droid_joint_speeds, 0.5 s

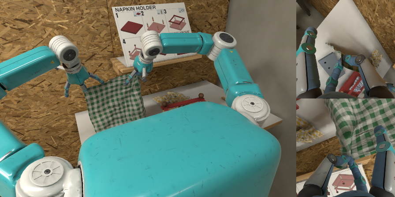R joints 110 51 -68 111 78 -91 61, 494 -104 292, 65 2 -76, 70 39 60, 0, tips 0 3 118, 75 0 122, 0 9 124, -76 0 122. L joints 102 60 -62 107 -88 85 72, 493 140 279, 44 -19 -88, 90 4 44, 0, tips 0 1 121, 76 0 122, 0 -5 123, -75 0 122. Torso joints 380. Base. Camera -248 178 603, 80 -35 -49, -42 -91 -4

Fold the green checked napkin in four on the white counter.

[-0.14, -0.07, -0.22, 0.18, -0.65, 0.13, 0.40, 1.00, 0.000, 0.000, 0.000, 0.000, 0.000, 0.000, 0.000, 0.000, 0.000, 0.000, 0.000, 0.000, -0.13, -0.02, -0.11, 0.03, -0.29, -0.14, 0.01, 1.00, 0.000, 0.000, 0.000, 0.000, 0.000, 0.000, 0.000, 0.000, 0.000, 0.000, 0.000, 0.000, 0.000, 0.000, 0.000, 0.000]
